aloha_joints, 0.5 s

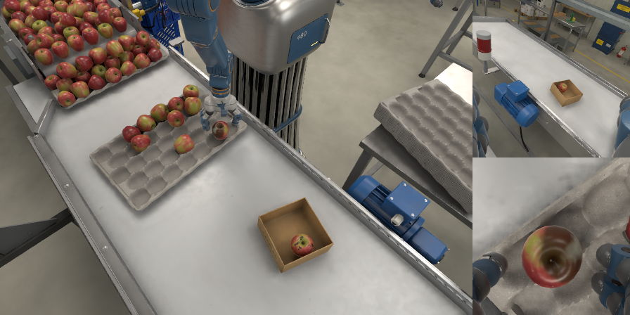R joints 55 64 -13 130 -5 -45 69, 166 -397 85, 16 -18 -97, -56 -83 6, 75, tips 0 -50 116, 15 48 117, -15 49 118. L joints 10 22 -7 140 -76 -55 118, 431 86 491, 57 -78 -26, -71 -63 33, 115, tips 0 72 116, 15 -71 117, -15 -71 117. Torso joints 468. Camera 742 -805 903, -43 36 -83, 65 76 -1
[0.172, 0.383, -0.120, 2.443, -1.323, -0.965, 2.052, 1.00, 0.000, 0.072, 0.116, 0.015, -0.071, 0.117, -0.015, -0.071, 0.117, 0.968, 1.116, -0.222, 2.267, -0.093, -0.779, 1.203, 0.66, 0.000, -0.050, 0.116, 0.015, 0.048, 0.117, -0.015, 0.049, 0.118, 0.468]

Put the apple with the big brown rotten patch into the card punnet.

[0.174, 0.391, -0.121, 2.443, -1.321, -0.969, 2.045, 1.00, 0.000, 0.072, 0.116, 0.015, -0.071, 0.117, -0.015, -0.071, 0.117, 0.967, 1.195, -0.229, 2.184, -0.099, -0.775, 1.228, 0.51, 0.000, -0.041, 0.116, 0.015, 0.039, 0.117, -0.015, 0.040, 0.118, 0.470]
